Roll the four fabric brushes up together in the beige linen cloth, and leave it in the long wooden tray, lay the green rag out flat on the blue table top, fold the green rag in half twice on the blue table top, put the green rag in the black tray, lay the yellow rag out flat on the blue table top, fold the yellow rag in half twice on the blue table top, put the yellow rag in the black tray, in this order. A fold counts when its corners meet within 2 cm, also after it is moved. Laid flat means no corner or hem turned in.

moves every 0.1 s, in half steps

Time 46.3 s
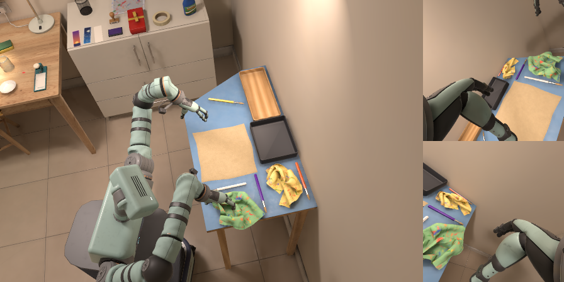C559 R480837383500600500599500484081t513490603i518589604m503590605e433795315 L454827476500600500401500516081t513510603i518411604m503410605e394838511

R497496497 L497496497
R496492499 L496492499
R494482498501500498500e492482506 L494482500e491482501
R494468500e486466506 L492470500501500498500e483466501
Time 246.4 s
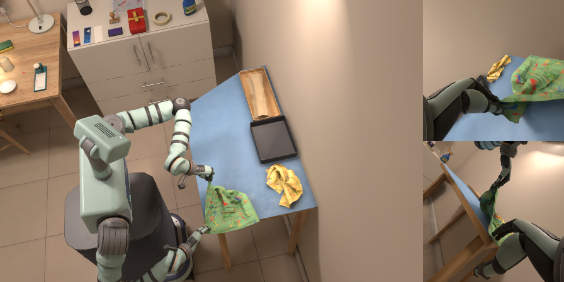C559 R456906376535586537559449563064t513501605i517578606m504578605e369888303 L466875429513599502403514482000t514466606i519455606m503461606e437837498

Ri501497500
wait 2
Ri500499500m499498500
R499498502t500505500i500494500m499494500
R501496504t500511500i500489500m499488500
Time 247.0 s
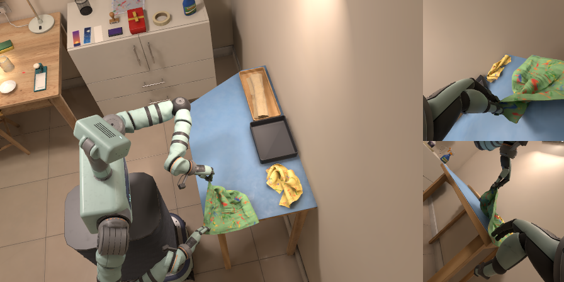C559 R456906376535586537558449563060t513503605i518576605m503576605e368887303 L466875429513599502403513482000t514466606i519455606m503461606e437837498

R501494504t500511500i500488500m500488500
R503496505t500511500i500488500m500488500
R503498505t500510500i500488500m500501500
R501498504t500510500i500488500
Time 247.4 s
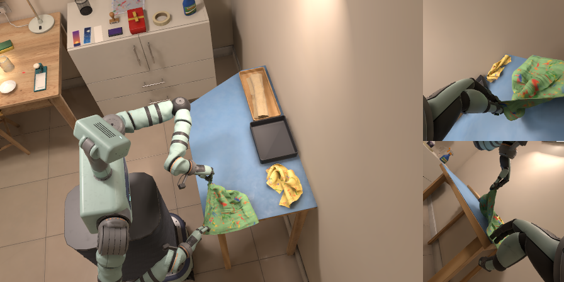C559 R456905377535586538558449563039t513516605i518566606m503569605e369888304 L466875429513599502403513482000t514466606i519455606m503461606e437837498

R501498504t500510500i500499500
R503498505t500502500i500497499m500498500
R503496505t500503499i499494499m500493500
R503496505t500506497i499490498m500492499
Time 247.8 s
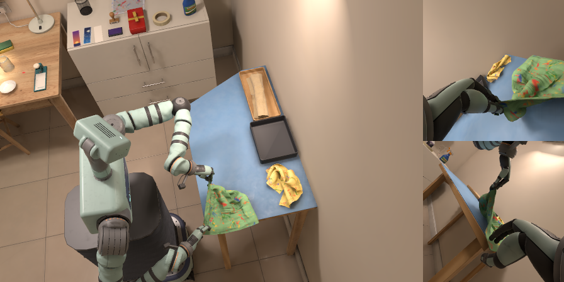C559 R457905378535586537558449563030t513522604i518563605m503567606e370889304 L466875429513599502403513482000t514466606i519455606m503461606e437837498

R503494505t500501500i500498500m500498500
R503494505t500501501i500494500m500496500
Ri500501500m500491500e505508510
R501494504t500502500m500488500
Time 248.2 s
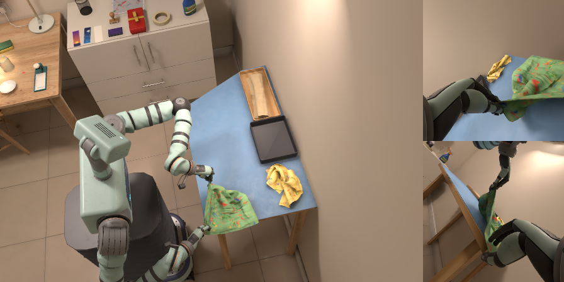C559 R458904379534586537559449563023t513524605i518560605m503561605e371890305 L466875429513599502403513482000t514466606i519455606m503461606e438837498

R503494505t500501500i500498500m500499500
R503494505t500507498i500492499m500500499
R501494504t501512496i500489498m500500498
R501494504t501513496i500490498m500497499
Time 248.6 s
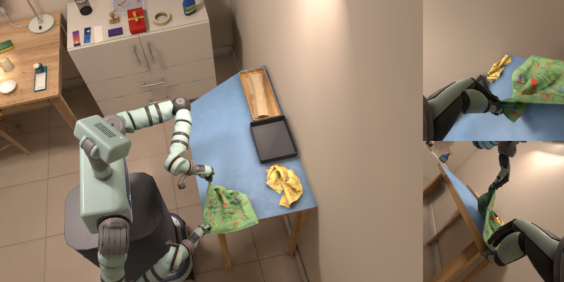C559 R459903379534586537559449563010t513533602i518552604m503558604e372891307 L466875429513599502403513482000t514466606i519455606m503461606e438837498

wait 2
Rt500503499i500497499m500498500
Rt500503499i500496499
Rt500504499
Rm500499500
Ri499495499
Rm500499500
Rt500503499i499496499
R499496502i500496499
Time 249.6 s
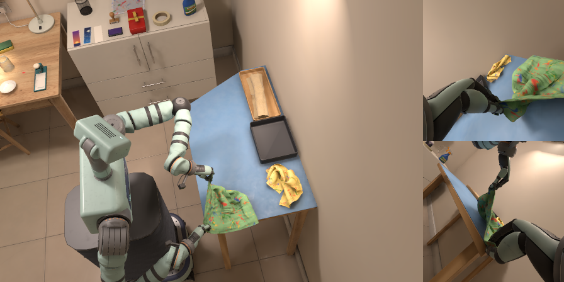C559 R459903380534586537559449563002t513537602i517550604m503554604e373891307 L466875429513599502403514482000t514466606i519455606m503461606e438837498

R499494502t500503499
R499492502
R499488502
R499488502
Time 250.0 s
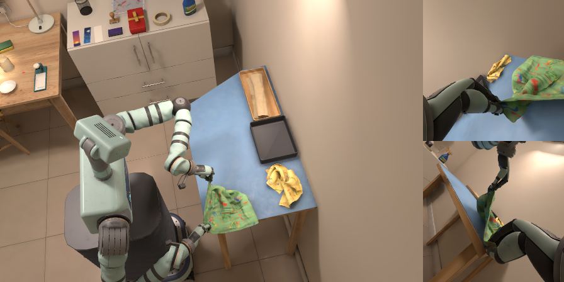C559 R459902380534586537559449563002t513537602i518549604m503554604e374892307 L466875429513599502403513482000t514466606i519455606m503461606e438837498

R499490502t500502500
hold
hold
R497496501t500503499m500499500
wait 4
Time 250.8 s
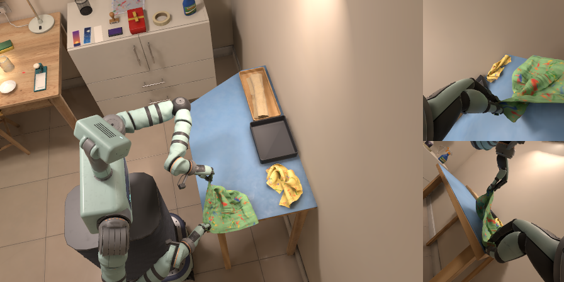C559 R459901380534586537559449563002t513537602i518549604m503553604e374892307 L466875429513599502403513482000t514466606i519455606m503461606e438837498

hold
R499496502
R506490506497502503500 L498496506
R514482509495504509500 L498494512501500498500
R520474510496504513500 L499494516
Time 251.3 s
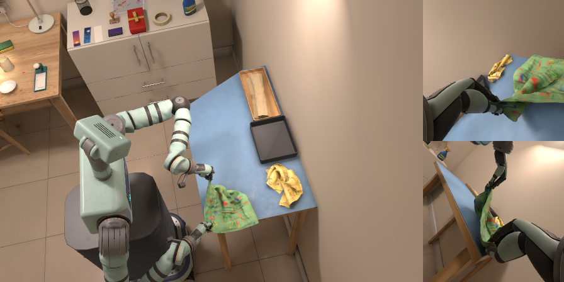C559 R461898381531588535562453563002t513537602i518549604m503553604e378893308 L466875430514599503403514482000t514466606i519455606m503461606e437837499

R526470512495506515500 L499494516
R527466513493508515500 L501492517
R526464512495510515500 L503490518
R526462512495510515500 L503488518
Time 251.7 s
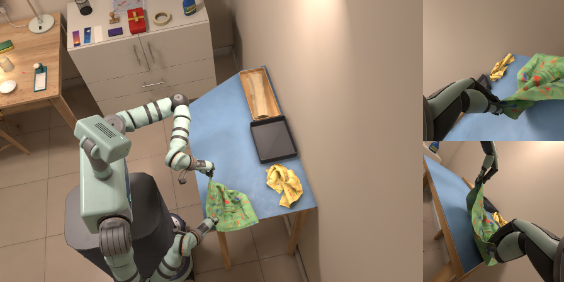C559 R467893383523592530570463561002t513537602i518549604m503553604e394895311 L467874433514599503403514482000t514466606i519455606m503461606e435836503

R526460512495510515500e581494517 L503488518
R526460510498512514500 L506488514
R524460510498512514500 L508488515
R522464509498512512500 L508488513
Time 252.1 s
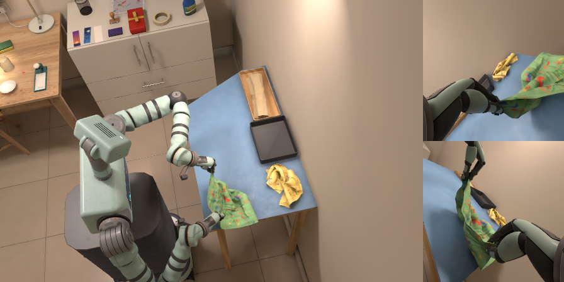C559 R473884386514596526580474555002t513537602i518549604m503553604e411892314 L469872437514599503403514482000t514466606i519455606m503461606e434835506

R518466508501512511500 L507488511
R513472504501510509500 L506490508
R510478503500506506500 L505492506
L501494503
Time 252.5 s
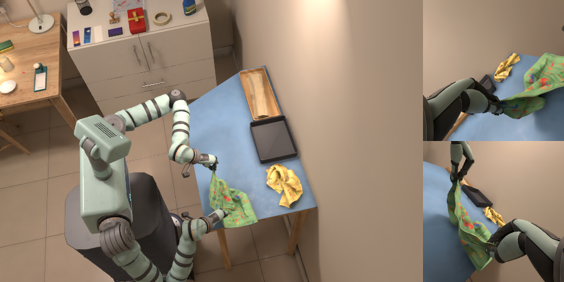C559 R477879387509596526584479549002t513537602i518549604m503553604e421888315 L471870439514599503403514482000t514466606i519455606m503461606e433835507

R499494502
hold
hold
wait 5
R506486502502504501500 L503488503499500497500
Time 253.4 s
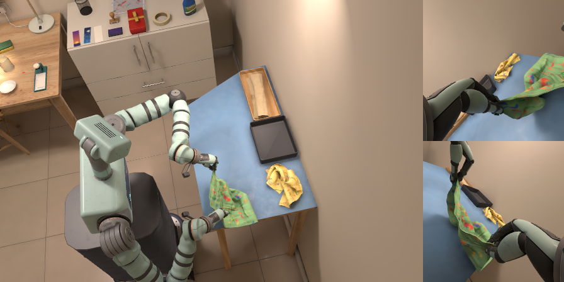C559 R477879387510596526584478549002t513537602i518549604m503553604e422887315 L471870439514599503403514482000t514466606i519455606m503461606e433835508

R513476504502506501500 L511480505
R521466507503506503500 L518472510499500497500
R527458506503508503500e543480516 L523466513497500497500
R529454507504510501500 L525464514497500497500
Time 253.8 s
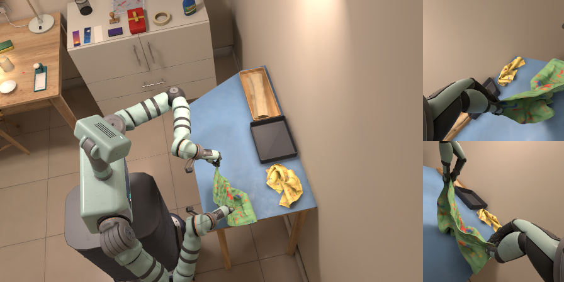C559 R482872388509596527587479544002t513537602i518549604m503553604e430884317 L475865440516599501403516482000t514466606i519455606m503461606e432833509

R529454509506508502500 L525462514497500495500
R529452507506508502500 L526460512
R529452507504508501500 L526460512499500496500e499498504
R529452507504508499500 L526460512497502495500
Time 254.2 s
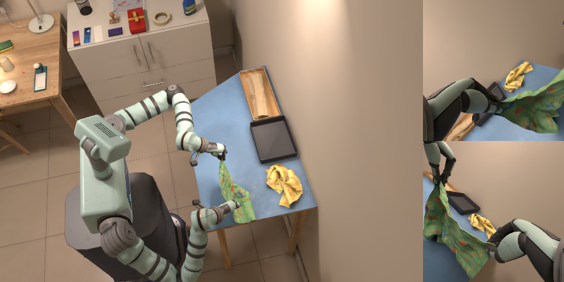C559 R489862390509595530590479538002t513537602i518549604m503553604e439877320 L481857443518598500403518482000t514466606i519455606m503461606e431831510

R529452507503508499500 L526462512
R529450507502506501500 L526460510499500496500
R529452507502504501500e533466521 L524460510497500495500
R529452507503504499500e530470524 L524460510
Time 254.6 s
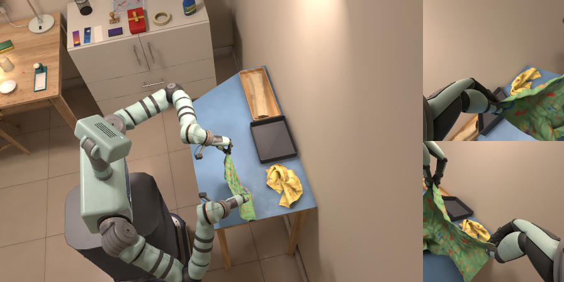C559 R497851391510594532592479533002t513537602i518549604m503553604e447868323 L489848446521598498404520482000t514466606i519455606m503461606e431828511

R529450507503506499500e529468522 L524460510499500496500
R529452507501506498500 L525460508499500496500
R529452507501504496500 L525460508499500496500
R527452506503504497500 L525458508499500496500
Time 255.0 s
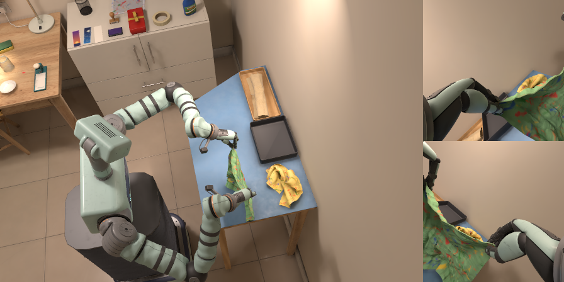C559 R504841393512594532593478529002t513537602i518549604m503553604e454860327 L495839448524597497404523482000t514466606i519455606m503461606e432825510

R527452506503504497500 L523458507
R525456506 L521462507499500497500
R524460505501502496500 L519466506
R518466503 L515472505499500496500
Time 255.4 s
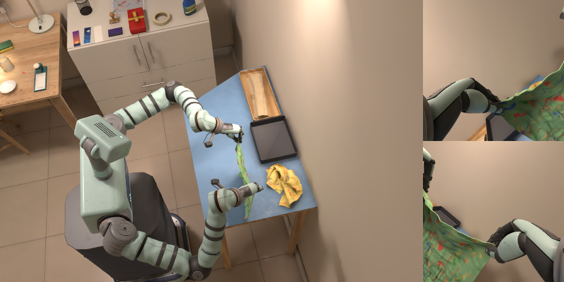C559 R510832394515593533593476527002t513537602i518549604m503553604e458853330 L500832449525597496405524482000t514466606i519455606m503461606e433822508

R511476504 L510478503
R504486501
L497494501
R497496501
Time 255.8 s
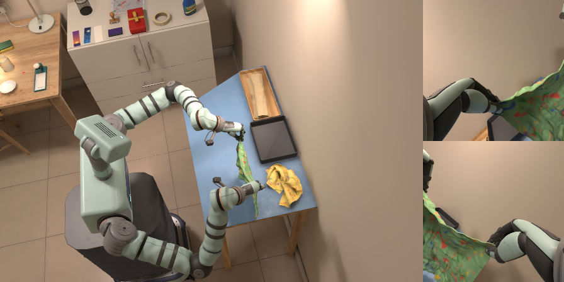C559 R512830394515593533593475527002t513537602i518549604m503553604e459851331 L501830450526596496405525482000t514465606i519455606m503461606e433821508

R497496501e501506511
hold
hold
hold
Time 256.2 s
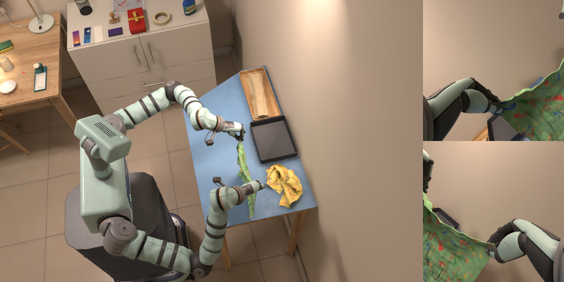C559 R512830395515593533593475527002t513537602i518549604m503553604e459851332 L501830450526596496405525482000t514465606i519455606m503461606e433821508

hold
hold
hold
hold
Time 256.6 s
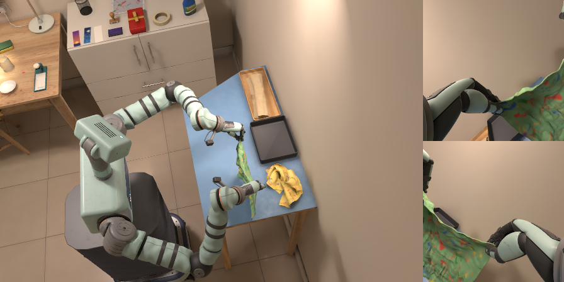C559 R512830395515593533593475527002t513537602i518549604m503553604e459851332 L501830450526596496405525482000t514465606i519455606m503461606e433821508

hold
hold
hold
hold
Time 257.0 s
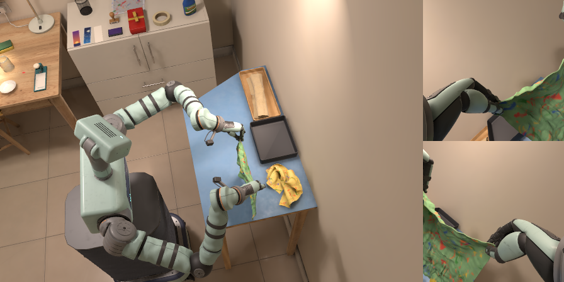C559 R512830395515593533593475527002t513537602i518549604m503553604e459851332 L501830450526596496405525482000t514465606i519455606m503461606e433821508

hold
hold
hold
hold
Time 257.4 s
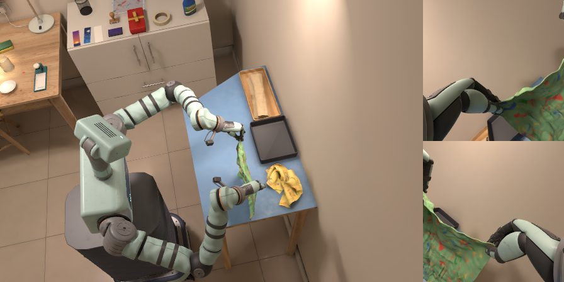C559 R512830395515593533593475527002t513537602i518549604m503553604e459851332 L501830450526596496405525482000t514465606i519455606m503461606e433821508

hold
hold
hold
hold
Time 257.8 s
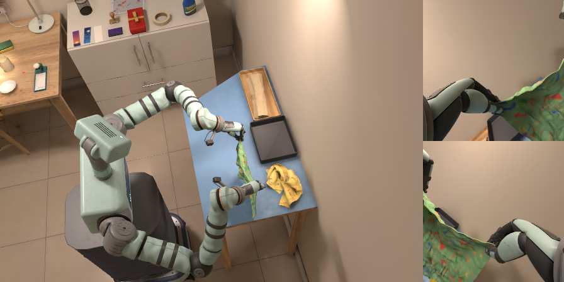C559 R512830395515593533593475527002t513537602i518549604m503553604e459851332 L501830450526596496405525482000t514465606i519455606m503461606e433821508

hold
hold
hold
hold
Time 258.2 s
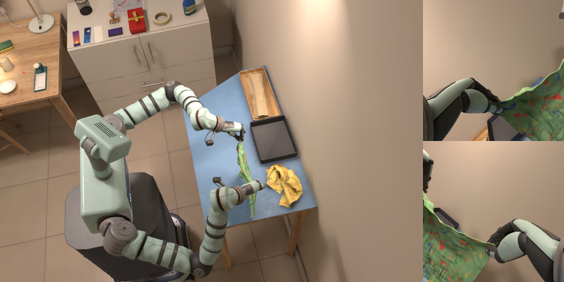C559 R512830395515593533593475527002t513537602i518549604m503553604e459851332 L501830450526596496405525482000t514465606i519455606m503461606e433821508

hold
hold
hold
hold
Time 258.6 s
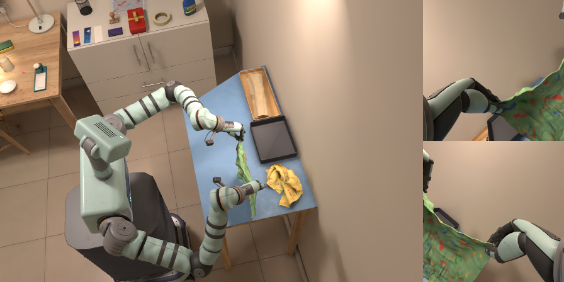C559 R512830395515593533593475527002t513537602i518549604m503553604e459851332 L501830450526596496405525482000t514466606i519455606m503461606e433821508

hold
R484494497499502502500 L485494500499500502500
R470492495499502504500 L471492499499500504500
R458490493498502506500 L456490499498500506500
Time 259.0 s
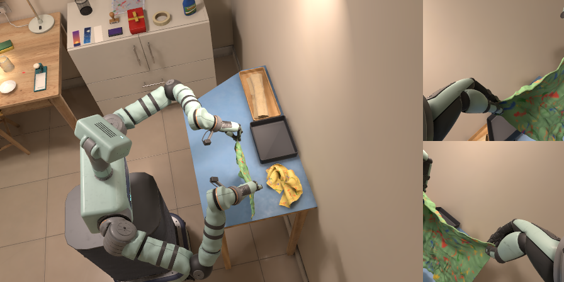C559 R509830394514593533594477526002t513537602i518549604m503553604e459850330 L499829450525597496405524482000t514466606i519455606m503461606e432820509

R450490491496502505500 L448490498498498508500
R447490490496502507500 L446490500500498508500
R445490489497504510500 L444492497499500510500
R444492491497502510500e496472472 L442492497497500510500
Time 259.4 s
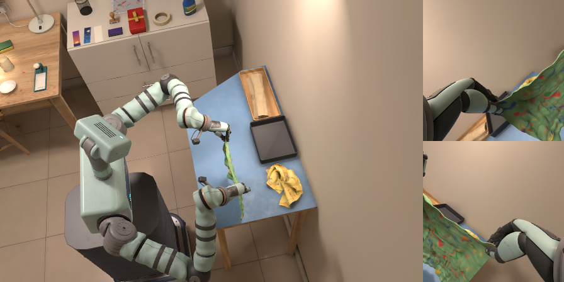C559 R496828391509595530595483524002t513537602i518549604m503553604e458844323 L485828449518598495403517481000t514466606i519455606m503461606e429815512

R444492491497502510500e496470474 L443492495497500510500
R444494491496502511500e492464470 L443496495498500512500
R444494491496502511500e491462470 L443496495498498512500
R442496490496502511500e489462469 L442496490498498512500
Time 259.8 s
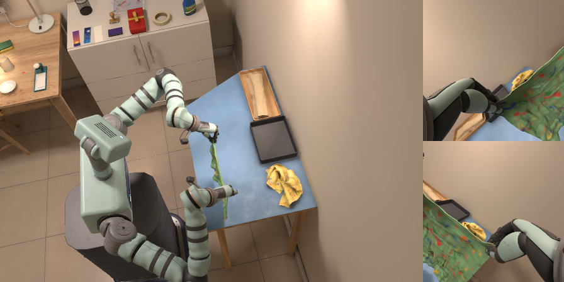C559 R484828389503596527597491523002t513537602i518549604m503553604e456837316 L473828448511599493403509480000t514466606i519455606m503462606e425808515

R440498490496502511500e486462471 L442496490498500512500
R438498489498502514500e486462472 L440498490498502512500
R438498489498502514500e485464474 L437498489498500514500
R438500491496500513500 L437502489497500516500
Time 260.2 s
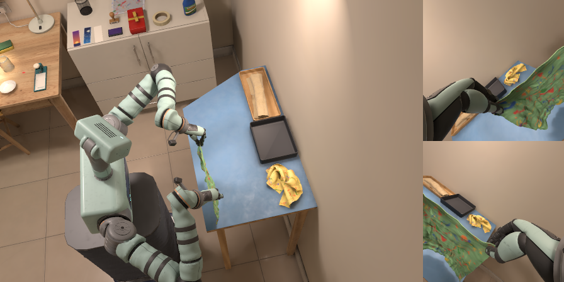C559 R470828387495597525598500521002t513537602i518549604m503553604e453828309 L459828445502600492402500480000t514466606i519455606m503462606e422801516

R438500491496500513500 L438502489496500513500
R442504490497502516500 L444504491496500513500
R450506493497502516500 L450504493498500514500e494488498
R460508494496502513500 L460510494498500514500e499496497
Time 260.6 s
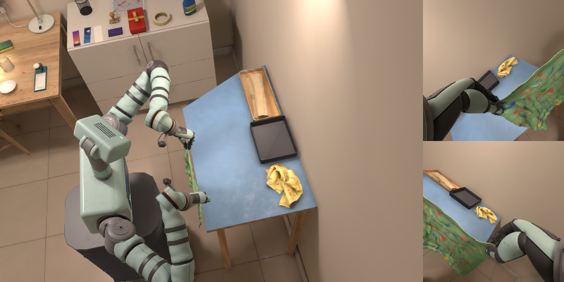C559 R458830384485596522597511520002t513537602i518549604m503553604e448820304 L447830443492599489403490480000t514466606i519455606m503462606e419796516

R470514495496502511500 L470516495498500514500e502504501
R478526497497502510500 L478528495498500512500e508516502
R484536499497504510500 L484538497497500510500
R490536499498502508500e502526501 L490536499498500508500
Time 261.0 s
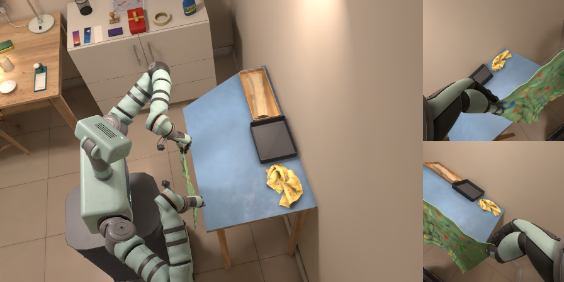C559 R454837384478595521597519517002t513537602i518549604m503553604e447820303 L443837442484598487404481480000t514466606i519455606m503461606e420799516

R494528500498502506500e503526499 L492528500
R494516500e502514501 L494514500
hold
hold
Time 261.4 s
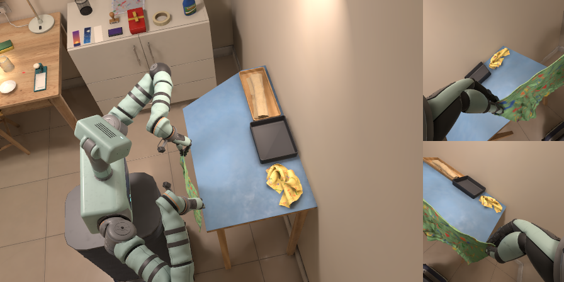C559 R453840384476595520597520516002t513537602i518549604m503553604e447823302 L442840442483598487404480480000t514466606i519455606m503461606e421801517

hold
L498498499
hold
hold
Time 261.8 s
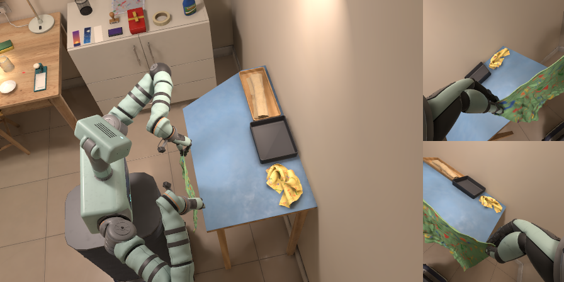C559 R453840384476595520597521516002t513537602i518549604m503553604e447823302 L443840442483598487404480480000t514466606i519455606m503461606e421801517

hold
hold
hold
hold
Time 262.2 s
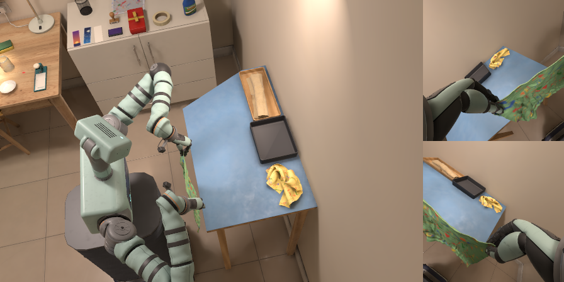C559 R453840384476595520597520516002t513537602i518549604m503553604e447823302 L443840442483598487404480480000t514466606i519455606m503461606e421801517

hold
hold
hold
hold
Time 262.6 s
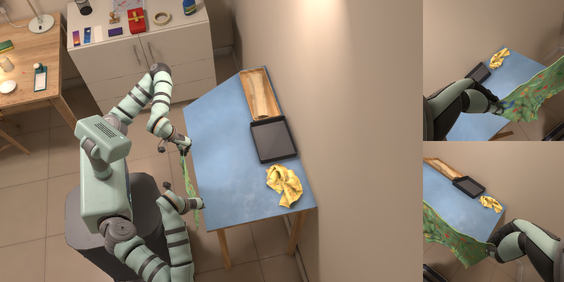C559 R453840384476595520597520516002t513537602i518549604m503553604e447823302 L443840442483598487404480480000t514466606i519455606m503461606e421801517

hold
hold
hold
hold
